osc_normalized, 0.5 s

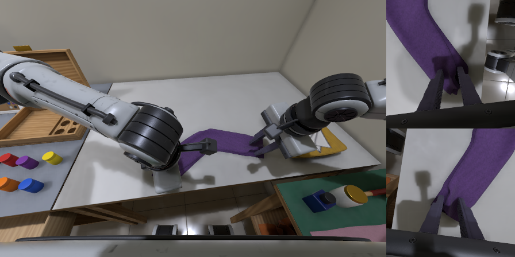R 386 -215 786, 25 7 -97, 93 25 26, 30. L 311 68 785, 25 7 -97, -93 -25 -26, 30. Base. Head 0 50. Camera 147 0 1169, 64 0 -77, 0 -100 0

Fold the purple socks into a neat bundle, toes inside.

[-0.088, -0.027, 0.113, -0.019, 0.045, -0.008, 0.47, -0.088, -0.023, 0.117, -0.008, 0.046, 0.005, 0.47, 0.000, 0.000, 0.000, 0.000, 0.000]
